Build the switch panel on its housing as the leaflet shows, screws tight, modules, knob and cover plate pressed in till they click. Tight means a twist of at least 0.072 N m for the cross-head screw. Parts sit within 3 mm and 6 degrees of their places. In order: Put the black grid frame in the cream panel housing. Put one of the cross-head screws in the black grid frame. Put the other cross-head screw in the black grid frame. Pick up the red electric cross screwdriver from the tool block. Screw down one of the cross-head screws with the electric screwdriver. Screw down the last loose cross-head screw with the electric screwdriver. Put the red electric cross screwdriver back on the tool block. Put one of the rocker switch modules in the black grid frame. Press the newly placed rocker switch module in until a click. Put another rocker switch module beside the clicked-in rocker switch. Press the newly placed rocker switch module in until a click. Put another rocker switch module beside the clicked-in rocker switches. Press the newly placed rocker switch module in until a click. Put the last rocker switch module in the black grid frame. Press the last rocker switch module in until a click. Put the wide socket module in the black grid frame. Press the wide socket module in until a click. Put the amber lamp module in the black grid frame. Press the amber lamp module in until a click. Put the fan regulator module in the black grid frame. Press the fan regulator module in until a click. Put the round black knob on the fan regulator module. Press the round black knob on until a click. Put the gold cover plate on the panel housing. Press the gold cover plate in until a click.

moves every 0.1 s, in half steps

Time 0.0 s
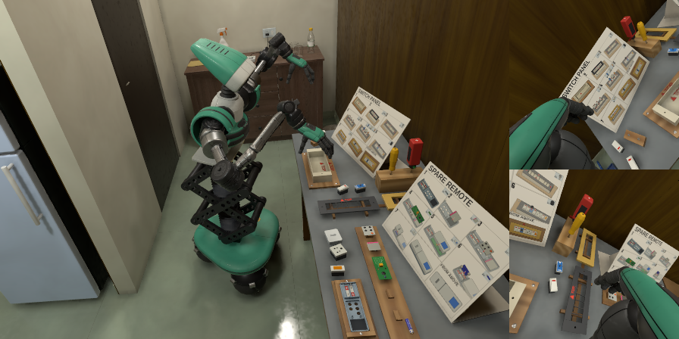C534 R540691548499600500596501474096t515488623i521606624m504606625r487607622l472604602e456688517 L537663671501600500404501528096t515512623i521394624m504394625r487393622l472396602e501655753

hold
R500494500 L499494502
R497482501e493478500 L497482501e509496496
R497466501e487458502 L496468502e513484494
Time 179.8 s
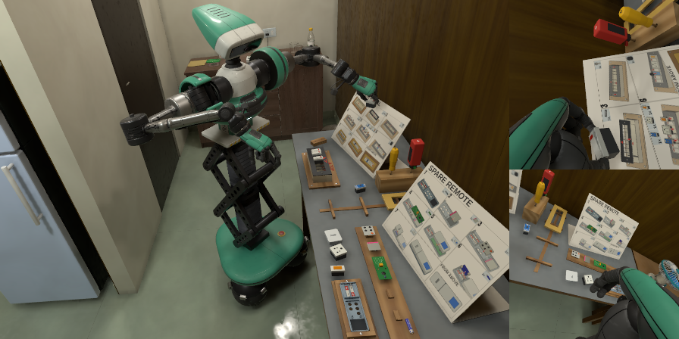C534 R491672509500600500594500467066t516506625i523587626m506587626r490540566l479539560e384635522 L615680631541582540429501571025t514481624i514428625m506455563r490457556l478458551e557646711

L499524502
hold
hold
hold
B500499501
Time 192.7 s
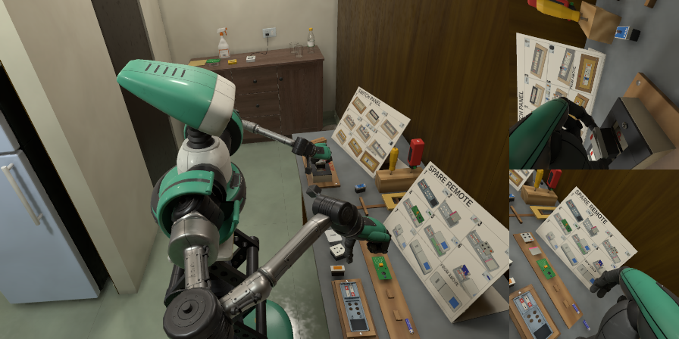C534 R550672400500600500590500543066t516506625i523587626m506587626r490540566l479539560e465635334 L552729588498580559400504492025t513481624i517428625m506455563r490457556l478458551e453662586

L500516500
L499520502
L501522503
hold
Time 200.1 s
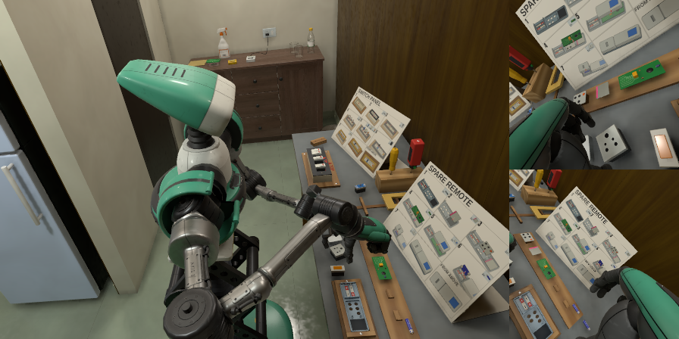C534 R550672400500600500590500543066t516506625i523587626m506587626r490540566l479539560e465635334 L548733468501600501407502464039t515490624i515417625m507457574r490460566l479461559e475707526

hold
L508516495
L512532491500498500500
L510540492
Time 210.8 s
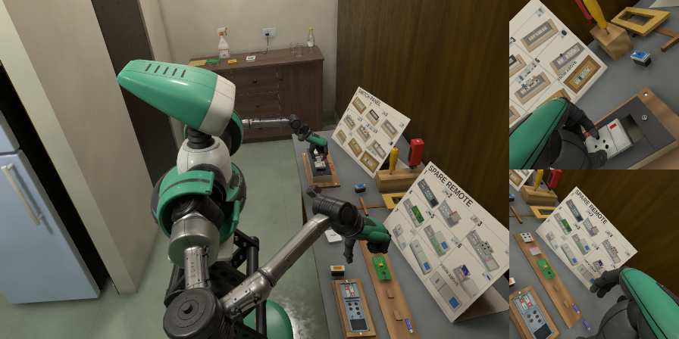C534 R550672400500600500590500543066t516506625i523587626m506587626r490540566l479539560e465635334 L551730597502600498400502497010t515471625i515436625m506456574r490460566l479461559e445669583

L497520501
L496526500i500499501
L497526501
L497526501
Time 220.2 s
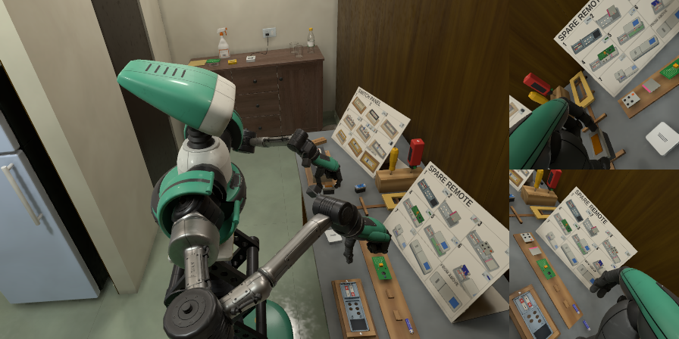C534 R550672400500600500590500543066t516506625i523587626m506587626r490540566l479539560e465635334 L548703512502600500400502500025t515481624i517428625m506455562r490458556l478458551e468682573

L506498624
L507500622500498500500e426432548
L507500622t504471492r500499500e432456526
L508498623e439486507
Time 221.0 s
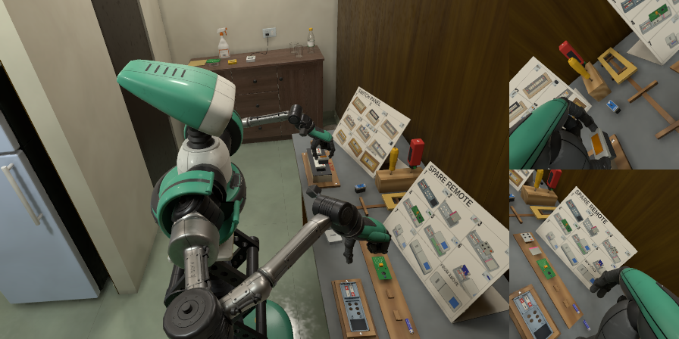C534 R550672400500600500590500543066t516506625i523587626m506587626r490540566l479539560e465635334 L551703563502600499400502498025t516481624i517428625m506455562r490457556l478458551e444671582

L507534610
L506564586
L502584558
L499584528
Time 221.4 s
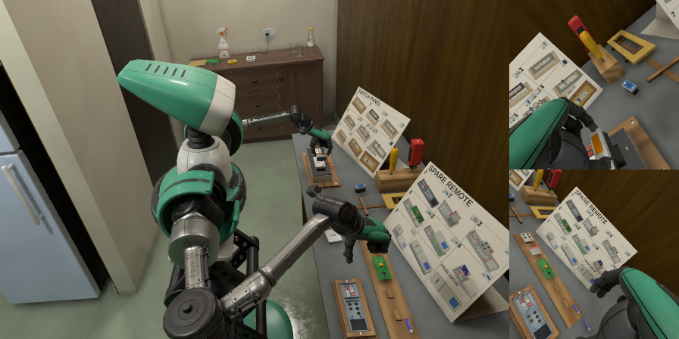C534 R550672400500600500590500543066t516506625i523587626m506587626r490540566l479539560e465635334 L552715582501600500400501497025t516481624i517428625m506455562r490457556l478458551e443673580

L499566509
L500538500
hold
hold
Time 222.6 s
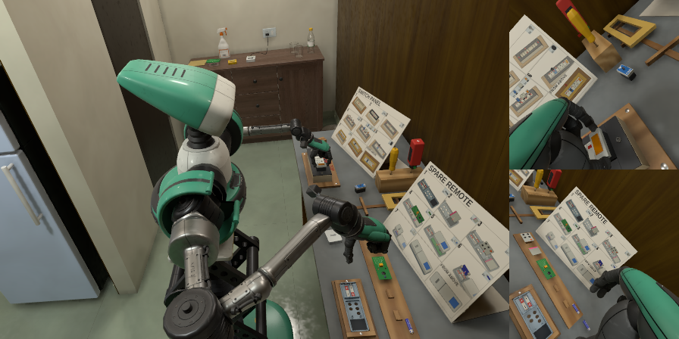C534 R550672400500600500590500543066t516506625i523587626m506587626r490540566l479539560e465635334 L552728583502600503400502496025t516481624i517428625m506455562r490457556l478458551e443676579

L500516500
L500520500
L499524502
hold
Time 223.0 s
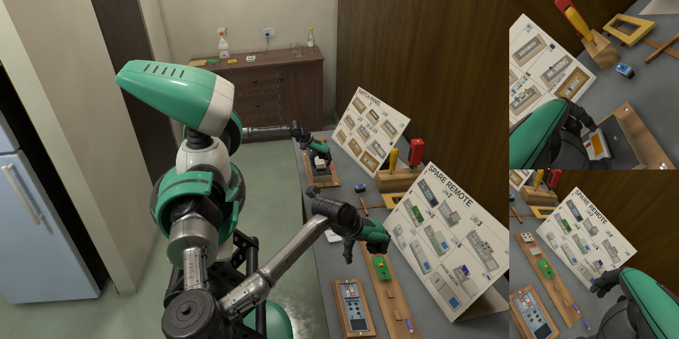C534 R549672399500600500590500543066t516506625i523587626m506587626r490540566l479539560e465635334 L552730583502600503400503496026t516482624i517429625m506455562r490457556l478458551e443676579

L502514501
L500504500
hold
hold
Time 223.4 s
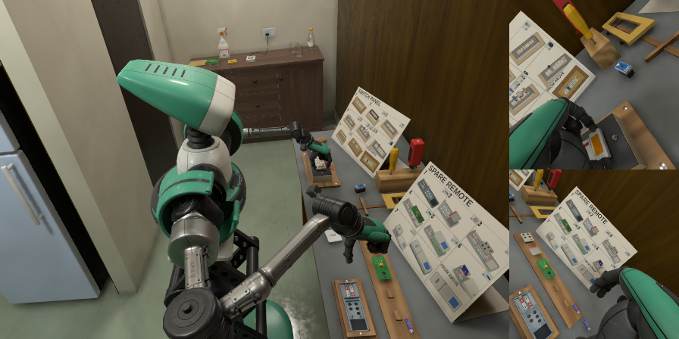C534 R550672400500600500590500543066t516506625i523587626m506587626r490540566l479539560e465635334 L552731583502600503400502496026t516482624i517428625m506455562r490457556l478458551e443677578

L500504500
L500506500t502476494i501521494
Lt501492499i500507499
L500506500t500501500i501499500
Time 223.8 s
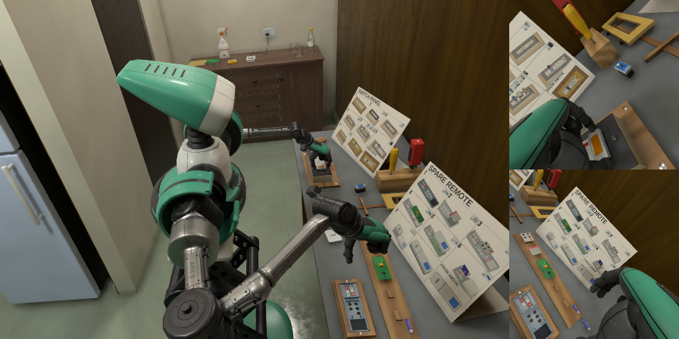C534 R550672400500600500590500543066t516506625i523587626m506587626r490540566l479539560e465635334 L552731583502600503400502496027t516483624i516428625m506455562r490457556l478458551e443677578

Lt500501500i501499500
Lt500502500i501499500
Lt500502500i500498500
Lt500504500i500495500m500501502r500501501l500501501
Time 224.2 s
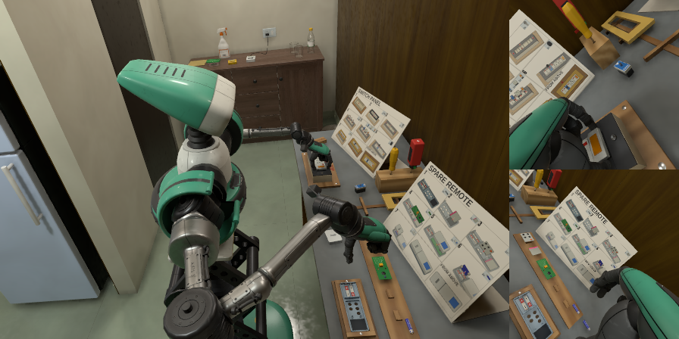C534 R550672400500600500590500543066t516506625i523587626m506587626r490540566l479539560e465635334 L552732583502600503400502496031t516486624i517425625m506455562r490457556l478458551e443677578

Lt499502500i499495500m500501505r500500503
Lt499500500i499497500m500500506r500501504l501502505
Lm500500506l501501504
L499498502m500500506r500503504l501501506
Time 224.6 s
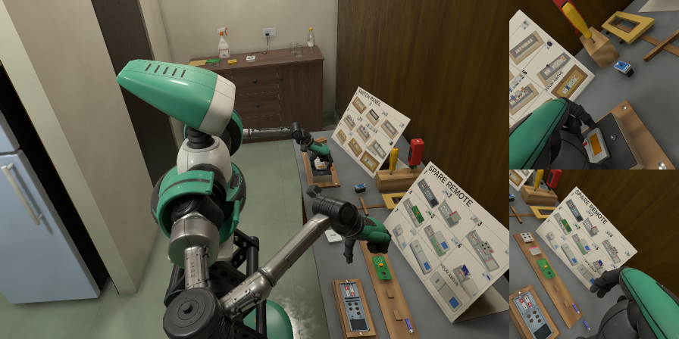C534 R550672400500600500590500543066t516506625i523587626m506587626r490540566l479539560e465635334 L552732583502600503400502496033t515487624i516421625m506456570r490458560l478460555e443677578

L496484500494502501500t500499500m500501505r500502504
L493472500490502501500l501501503
L496476500r500500502l500500502
L497490501497500501500r500500502l500500501
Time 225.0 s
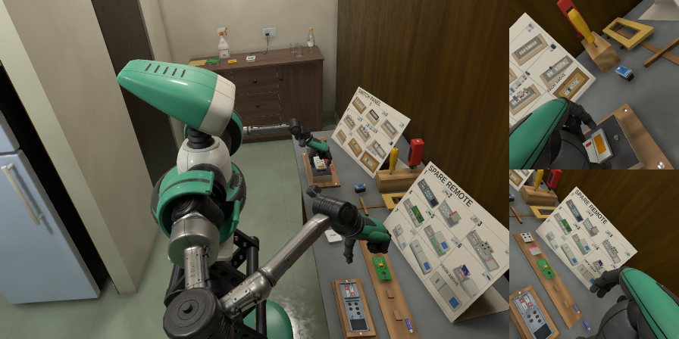C534 R550672400500600500590500543066t516506625i523587626m506587626r490540566l479539560e465635334 L551728583502600499400502497032t515486624i516421625m506456574r490460565l479461559e442676579

hold
Lt500497500i500503500
Lt500492500i500508500
Lt500488500i500512500
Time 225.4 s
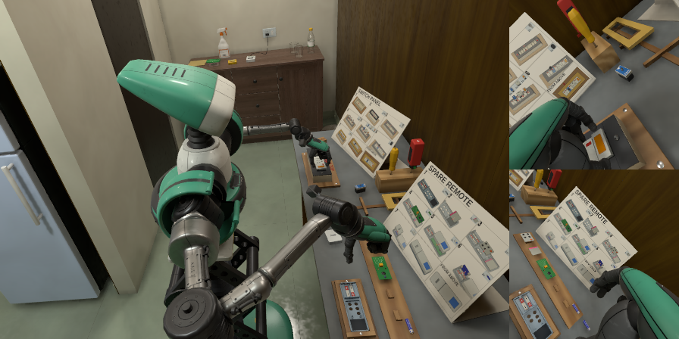C534 R550672400500600500590500543066t516506625i523587626m506587626r490540566l479539560e465635334 L551728583502600498400502497024t515481625i516427626m506456574r490460566l479461560e442676579

L500498500t500489500i500511500
Lt500496500i500505500
Lt500496500i500503500
Lt500497499i500504499
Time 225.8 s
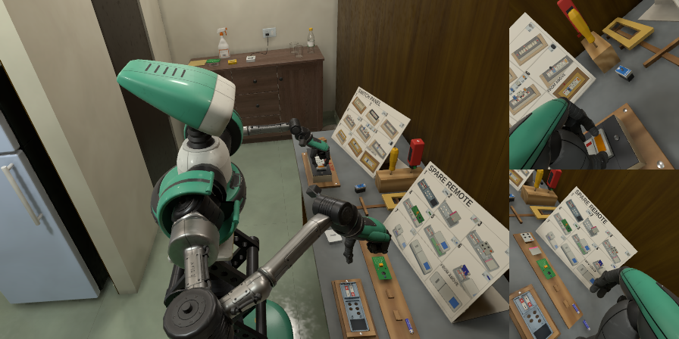C534 R550672400500600500590500543066t516506625i523587626m506587626r490540566l479539560e465635334 L551728583502600499400502497012t515473625i516435626m506456574r490460566l479461560e442676579

Lt500488497i501513497m500500498r500499498l500500498
Lt500498499i500502499m500500501r500499500l501500500
Lt500496499i500503499m500500499r500500499l500500499
L500502500t500505502i499494502m500500501r500500502l500500501
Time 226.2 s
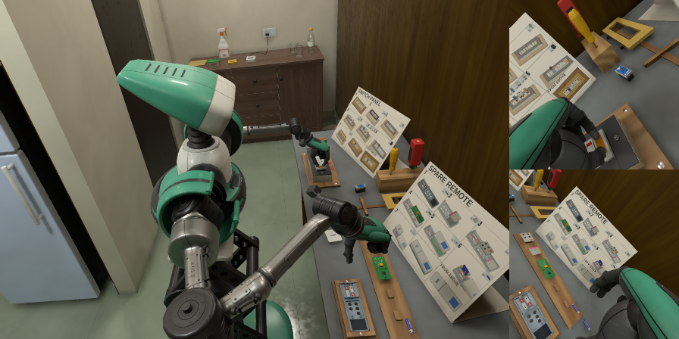C534 R550672400500600500590500543066t516506625i523587626m506587626r490540566l479539560e465635334 L551728583502600499400502497003t515467623i516441624m506456573r490460565l479461559e442676579

Li499495502r500500501
Li499495501
L500502500i499495501
L500504500
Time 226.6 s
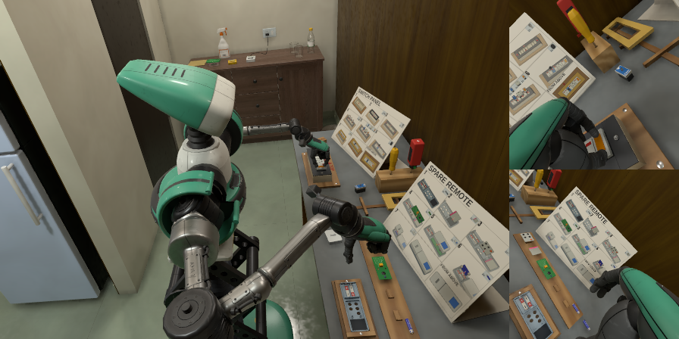C534 R550672400500600500590500543066t516506625i523587626m506587626r490540566l479539560e465635334 L551728583502600499400502497010t515471625i515436626m506456574r490460566l478461560e442676579

L500506500i500499500
L500508500
L500514500
L499522502t500499499
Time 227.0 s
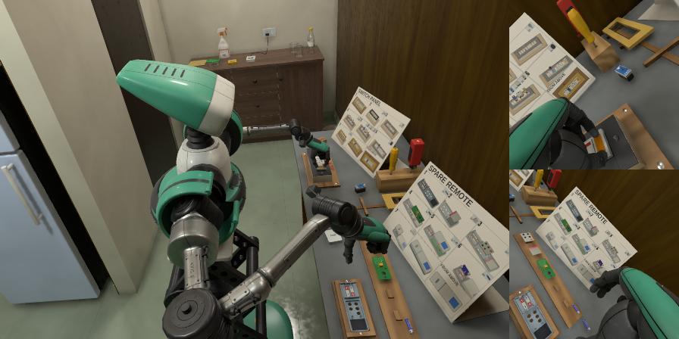C534 R549672400500600500590500543066t516506625i523587626m506587626r490540566l479539560e465635334 L551729583502600499400502497011t515472625i515436625m506456574r490460566l478461560e442676579

L499528502
L497532501
L499528502t500497499
L497522501t501491499i501505499m500500499r500500499l501500499
Lm500500497r500500498l501500498
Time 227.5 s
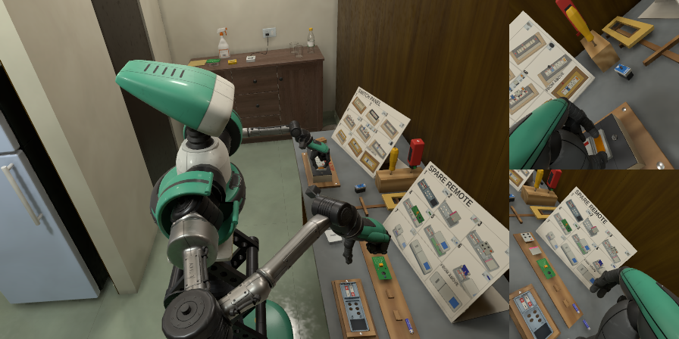C534 R549672399500600500590500543066t516506625i523587626m506587626r490540566l479539560e465635334 L551730583503600499400503497012t515473624i515437625m506456574r490460566l479461559e443677578

Lr500500497
L497520501t501492498m500500498l500500498
L497510501t501498499i500499500r500500499l500500499
L497498501t500509500i499488501m500500502r500500502l500500501
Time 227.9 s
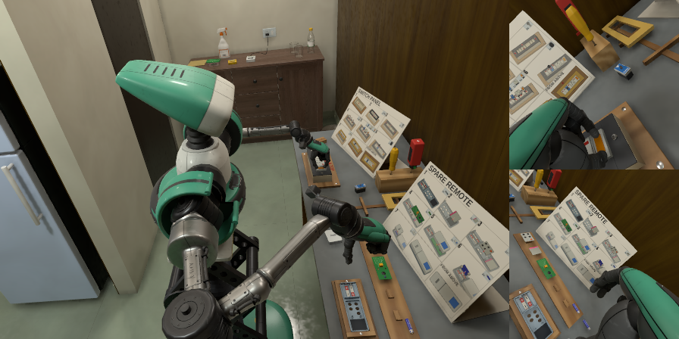C534 R549672399500600500590500543066t516506625i523587626m506587626r490540566l479539560e465635334 L551730583502600499400502497011t515472624i516437625m507456571r490460563l479461557e443677578

L500484500t500517500i499481501l500500502
L500468500t500517500i499480500m500500502r500500502
L500458500i500490500m500500502r500500502l500500501
L503458495r500500501
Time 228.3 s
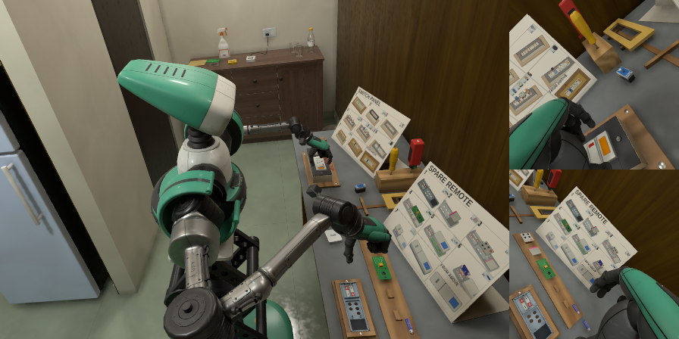C534 R550672400500600500590500543066t516506625i523587626m506587626r490540566l479539560e465635334 L551725583502600499400502497037t515489624i515417625m507456574r490460566l479461559e442675579

L523476481500496500500
L548498468500492500500
L572514453502486501500
L588518442503484499500
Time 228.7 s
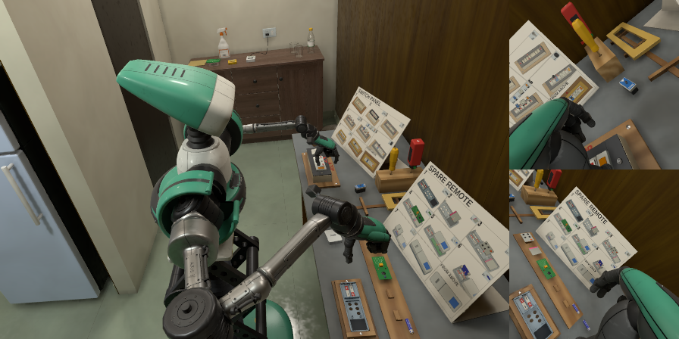C534 R550672400500600500590500543066t516506625i523587626m506587626r490540566l479539560e465635334 L559724577501600499400501492039t515490624i515416626m507456575r490460566l479461559e450675580

L598518434501482498500
L600518430501482498500
L597516431502484497500
L589518435502486497500
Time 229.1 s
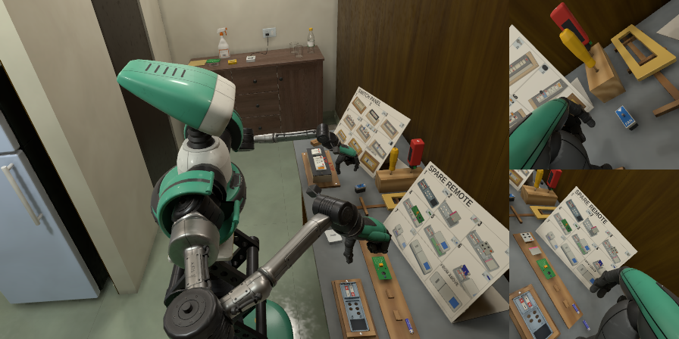C534 R550672400500600500590500543066t516506625i523587626m506587626r490540566l479539560e465635334 L579727563501600500402501480039t515490624i515416626m507456575r490460566l479461559e471684571

L568524451501488498500
L543530468501492498500
L518524486
hold
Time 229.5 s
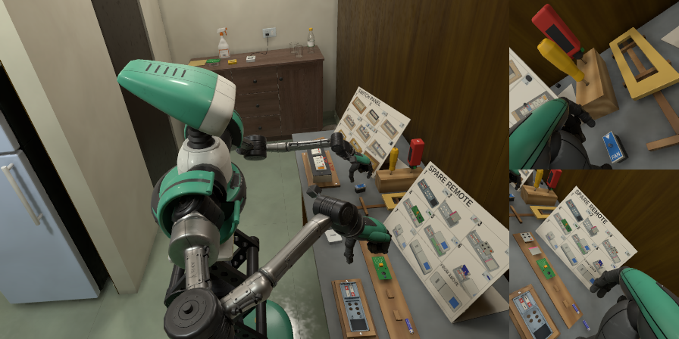C534 R550672400500600500590500543066t516506625i523587626m506587626r490540566l479539560e465635334 L590733556501600500403501475039t515490624i515416626m507456575r490460566l479461559e481688562

L500500500
hold
L499502497
L500516493
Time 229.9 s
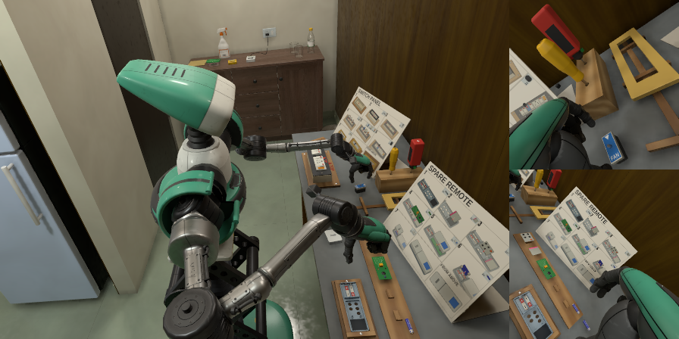C534 R550672400500600500590500543066t516506625i523587626m506587626r490540566l479539560e465635334 L590733556502600500403502475039t515490624i515416626m507456575r490460566l479461559e481688562

L498532487500498500500
L499542490
L499540494
L498526499
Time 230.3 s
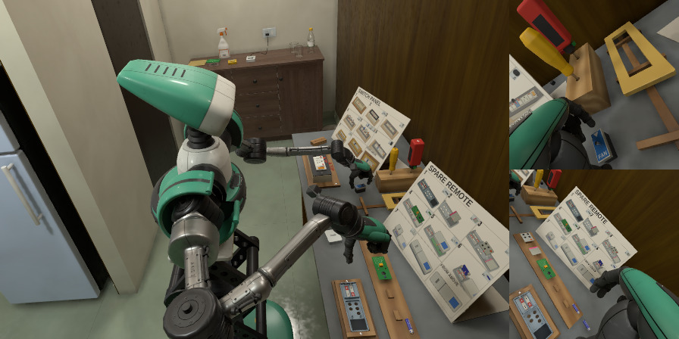C534 R550672400500600500590500543066t516506625i523587626m506587626r490540566l479539560e465635334 L590740554502600500404502474039t515490624i515416626m507456575r490460566l479461559e480690560

hold
hold
L500498500t500496500i500501499
Lt500494500i500503499
Li500505500
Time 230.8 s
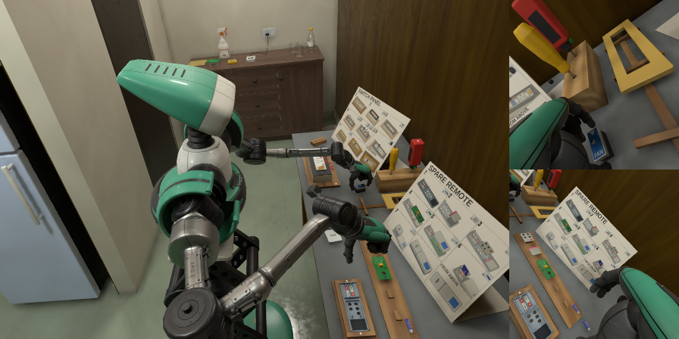C534 R550672400500600500590500543066t516506625i523587626m506587626r490540566l479539560e465635334 L590741554502600500404502474035t515487624i515418625m507456575r490460566l479461559e480691559

Lt500496500i500505500
Lt500497500i500505500
Lt500497500i500505500
Lt500497500i500504500
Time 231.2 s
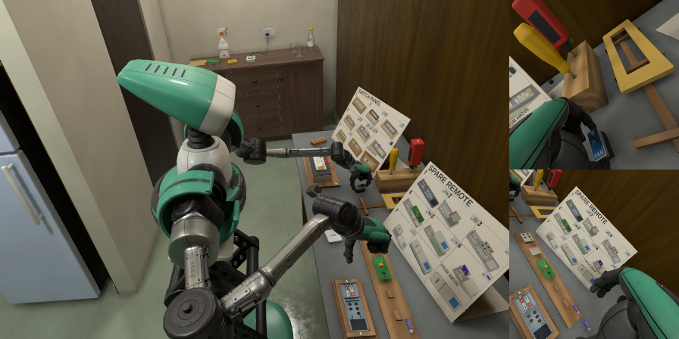C534 R550672400500600500590500543066t516506625i523587626m506587626r490540566l479539560e465635334 L590741554502600500404502474027t515482624i515424625m507456575r490460566l479461559e480691559

Lt500501500i500499500
Lt501491499i501509499m500500498r500500499
Lt501480496i502520496m500500497r500500497l501500497
Lt502472493i503528492m500500497
Lm500500497r500500497
Lt502471492i504528492m500500497r500500497l501500498
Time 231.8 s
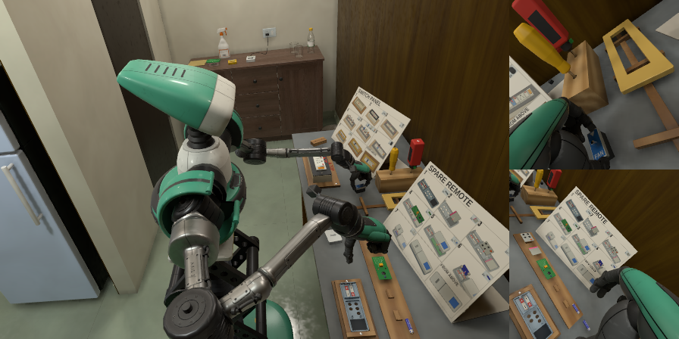C534 R550672400500600500590500543066t516506625i523587626m506587626r490540566l479539560e465635334 L590741554502600500404502474024t515481624i514427625m507456571r490460563l479461556e480691559

Lm500500497r500500497l500500498
Lm500500497r500500497l500500498
Lm500500497r500500497l500500498
L500494500
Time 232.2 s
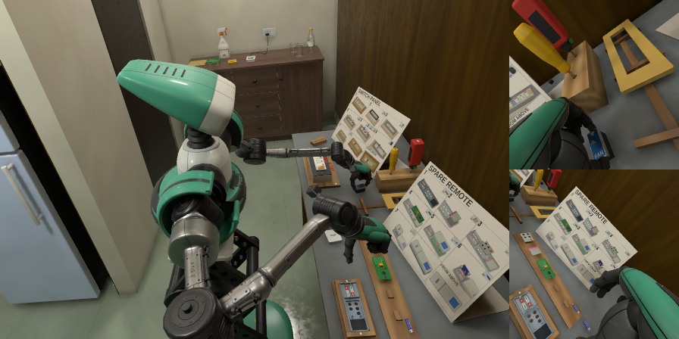C534 R550672400500600500590500543066t516506625i523587626m506587626r490540566l479539560e465635334 L590741554502600500404502474024t515480624i514427625m507456567r490460559l479461554e480691559

L500488500m500500497r500499498l500499498
L500478500
L500470500
L500454500m500499498r499499499l500499499
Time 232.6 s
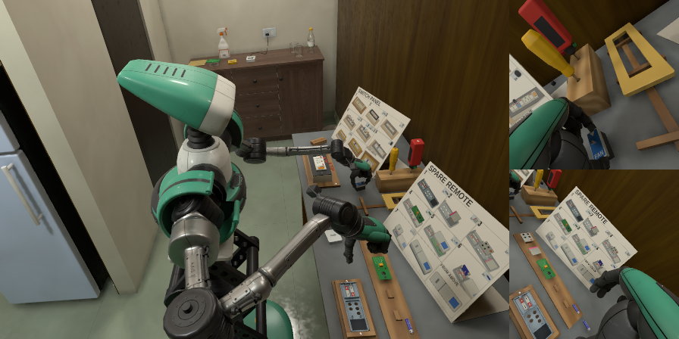C534 R550672400500600500590500543066t516506625i523587626m506587626r490540566l479539560e465635334 L590737554502600500404502474024t515480624i514427625m507456564r491459557l479460552e480690560

L495444504
L480442528500504500500
L461452556500508500500r500498499l500499499
L445470581499510502500
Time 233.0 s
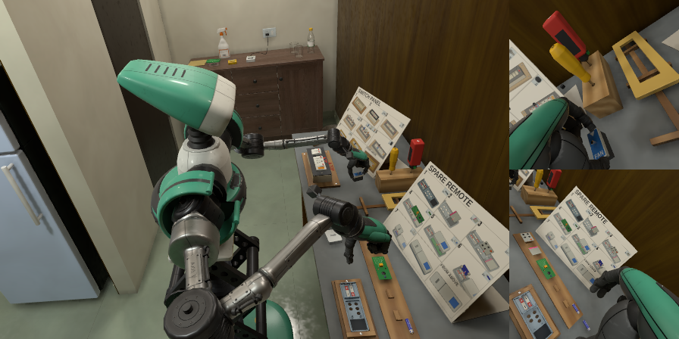C534 R550672400500600500590500543066t516506625i523587626m506587626r490540566l479539560e465635334 L586727559503600501403503476024t515480624i514427625m507455562r490458556l478459551e477686566

L439482591499510502500
L437488595499512502500
L435490594500512500500
L436490592500512500500
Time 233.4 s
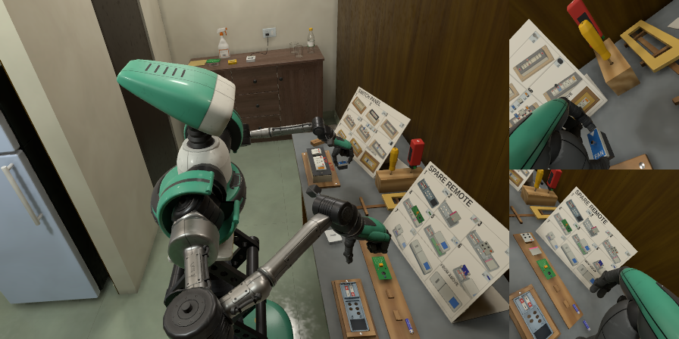C534 R550672400500600500590500543066t516506625i523587626m506587626r490540566l479539560e465635334 L573724578502600500401502484024t515480624i514427625m507455562r490457556l478458550e463678577

L438490593499512502500
L438488593499512502500
L438490593500510500500
L441490588500510500500
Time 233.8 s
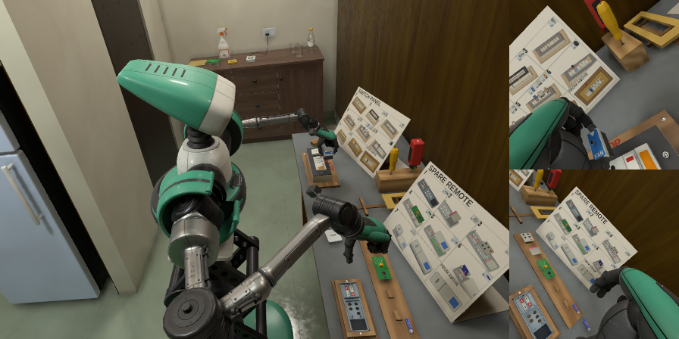C534 R550672400500600500590500543066t516506625i523587626m506587626r490540566l479539560e465635334 L560722598503600500400503492024t515480624i514427625m507455562r490457556l478458550e452670583

L446494579499510502500
L461506558499508502500
L475520536
L488518516
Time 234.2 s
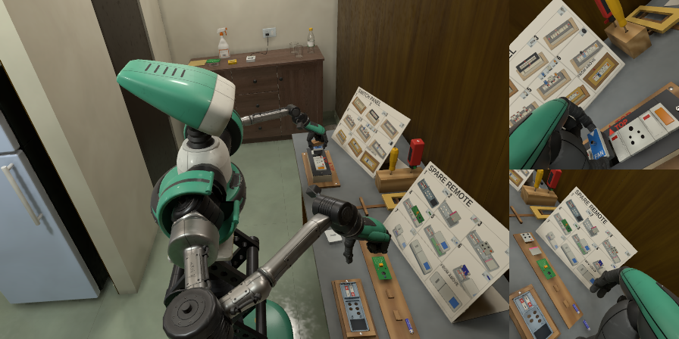C534 R550672400500600500590500543066t516506625i523587626m506587626r490540566l479539560e465635334 L551723610503600499400503497024t515480624i514427625m507455562r490457556l478458550e448670582

hold
hold
hold
L504504498502502501500t501471492i505528491
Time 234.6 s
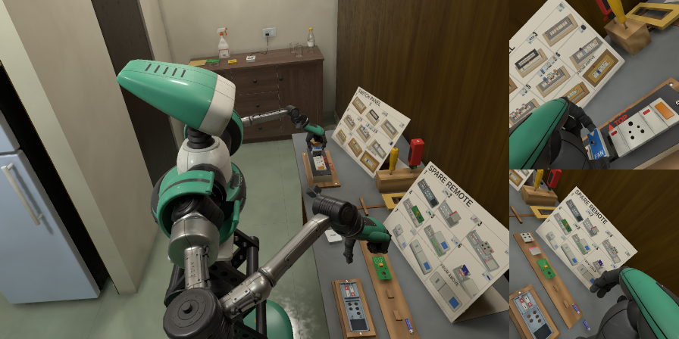C534 R550672400500600500590500543066t516506625i523587626m506587626r490540566l479539560e465635334 L550724611502600500400502497024t515480624i514427625m507455562r490457556l478458550e448670582

L507508497503502502500
L506512499503502502500
L503516499
L500518500
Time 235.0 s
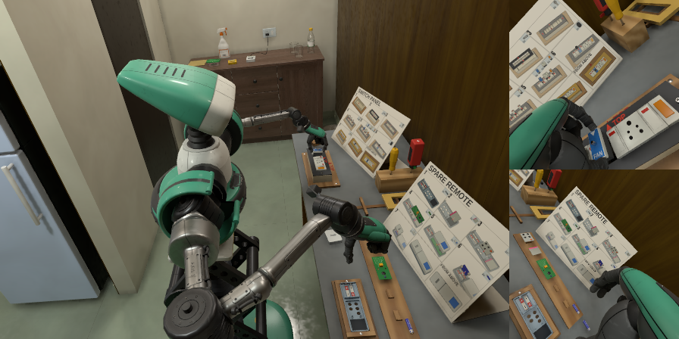C534 R550672400500600500590500543066t516506625i523587626m506587626r490540566l479539560e465635334 L552727611501600501400501498024t513480624i516427625m507455562r490457556l478458550e449670582

L498520499
L500518500
L500516500
L497520501t504471492i503527492
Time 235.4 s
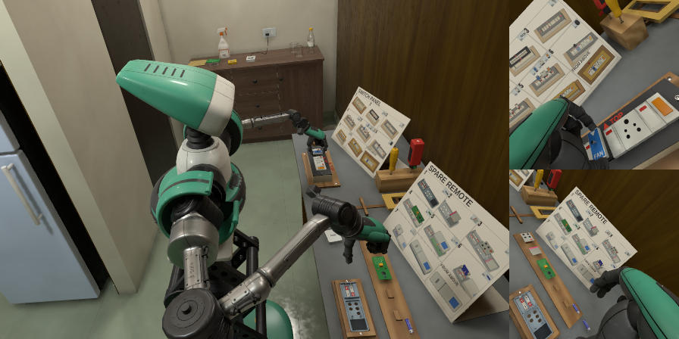C534 R549672399500600500590500543066t516506625i523587626m506587626r490540566l479539560e465635334 L551729610502600501400502498024t514480624i516427625m507455562r490457556l478458550e449672582

L499524502
hold
hold
hold
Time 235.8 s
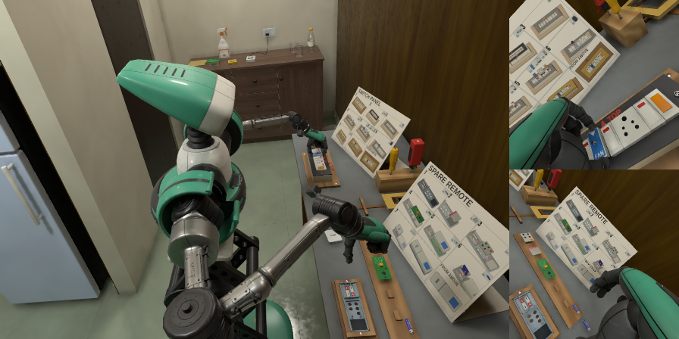C534 R550672400500600500590500543066t516506625i523587626m506587626r490540566l479539560e465635334 L551731611501600501400501498025t515481624i516427625m507455562r490457556l478458550e450672581

hold
L500506500
L500510500t502477495i502521495
Lt500492499i500507499
Lt500501500i500499500
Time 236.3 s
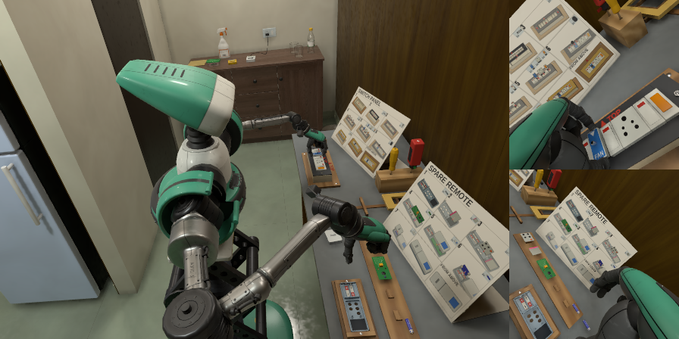C534 R550672400500600500590500543066t516506625i523587626m506587626r490540566l479539560e465635334 L551732611502600502400502498026t515481624i515427625m507455562r490457556l478458550e450673581

L500508500499500502500t500501500i500499500
Lt500501500i500498500
Lt500501500i500498500
Lt500504500i500496500m500501502r500501501l500501501
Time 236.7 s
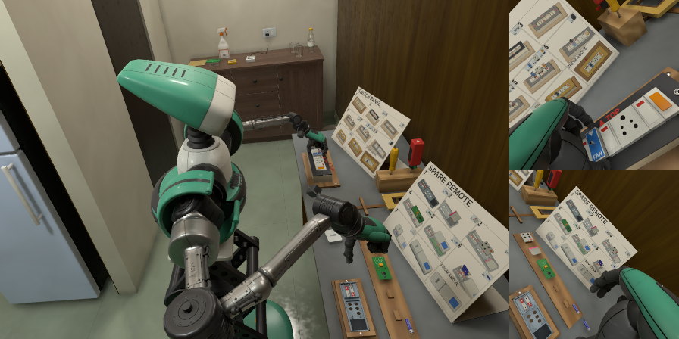C534 R550672400500600500590500543066t516506625i523587626m506587626r490540566l479539560e465635334 L551733611501600501400501498029t515484624i515424625m507455562r490457556l478458550e450673581

Lm500501506r500501502l501503503
Lt500502500m500502507r500502506l500501504
Lm500501507r500501504l501502504
L500498500t501499500m500500505l501501505
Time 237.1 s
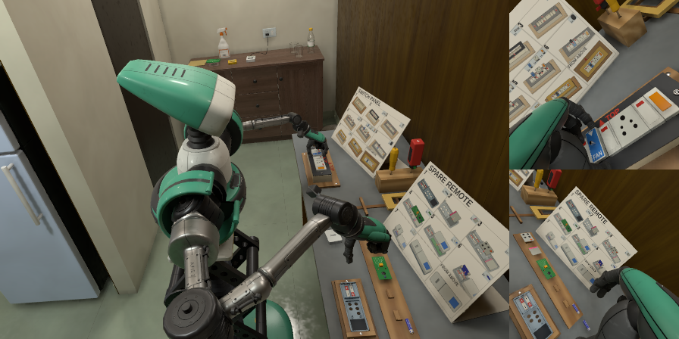C534 R550672400500600500590500543066t516506625i523587626m506587626r490540566l479539560e465635334 L551733611501600501400501498033t515487624i515421625m507457570r490459561l478460555e450673581

L497484501497500501500m500499504r500500502
L495472504496498500500t500497500i500502500r500501505l500500504
L496476502496498500500t500491500i500508500
L497490501t500488500i500512500
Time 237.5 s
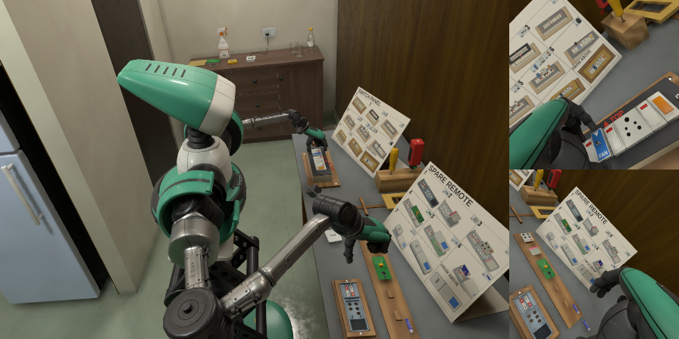C534 R550672400500600500590500543066t516506625i523587626m506587626r490540566l479539560e465635334 L551729611501600499400501497028t515483625i515424625m507456574r490460565l479461560e449672582

Lt500489500i500511500
Lt500498500i500503500
Lt500496499i501505499m500500499r500500499l501499498
Lm500500498r500499498
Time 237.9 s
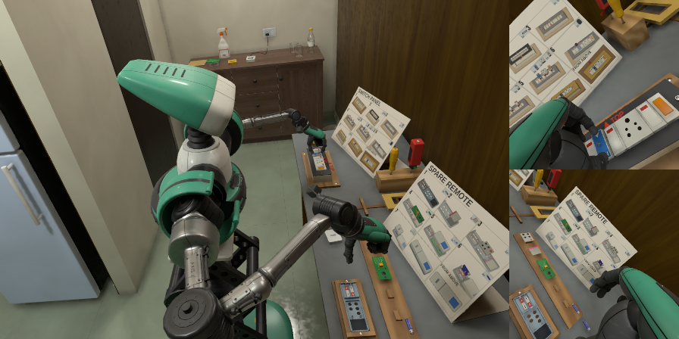C534 R550672400500600500590500543066t516506625i523587626m506587626r490540566l479539560e465635334 L551728611501600499400501497015t515474624i515432625m507456574r490460566l479461559e449672582

L498504499m500500497r500500498l500500498
L498506499t500498499i500505498r500499498l500500498
L498508499t500497499i500506498m500500498r500500498
L497512501t500497499i501507498m500500498r500499498l500499498
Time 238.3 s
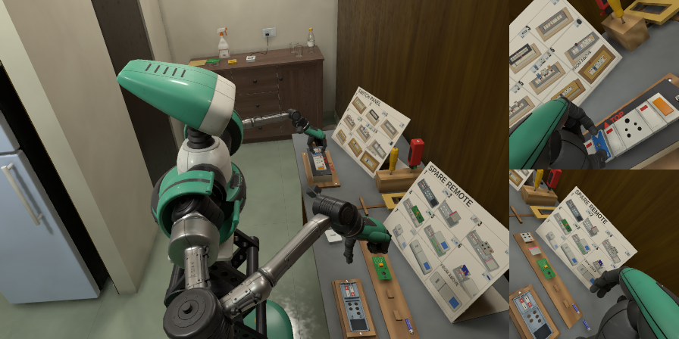C534 R550672400500600500590500543066t516506625i523587626m506587626r490540566l479539560e465635334 L551729611501600499400501497011t515470623i515433624m507456571r490459563l479460557e449672582

L497516501t500497499i501508498r500500498
L496522500t500496499i501509498m500500498l500500499
L494526501i501510498r500500498l500500499
L494532501t501494499i502511498
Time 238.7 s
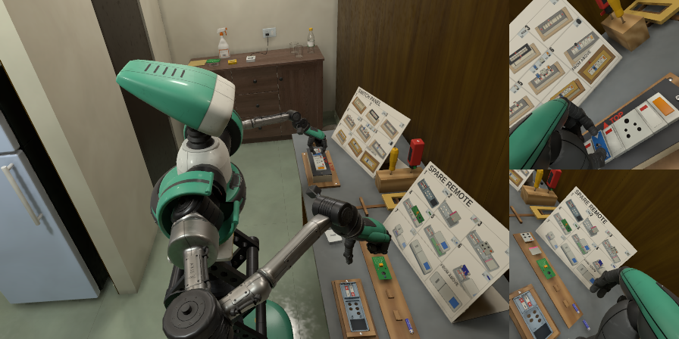C534 R550672399500600500590500543066t516506625i523587626m506587626r490540566l479539560e465635334 L551730611502600499400502497009t515469622i515433624m507456568r490459561l478460555e450672581

L494532501t501494498i502512497m500500499l501500499
Lt501493498i502514496r500499499
hold
Lt501492498i502516495m500500498r499499499l500499499
